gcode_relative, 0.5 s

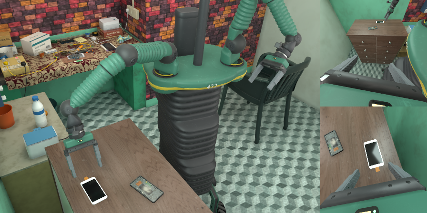R 426 -671 282, 43 10 -90, 22 -98 0, 100. L 341 177 493, 24 -70 -67, -97 -14 -20, 110. Base. Camera 1311 -698 1212, -76 29 -58, 34 94 3

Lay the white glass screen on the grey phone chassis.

T1 G91 G1 X61.7 Y7.7 Z-11.3 A0.2 B-0.2 C1.5 S100.0
M100 (base) 0.1 0.1 0.0
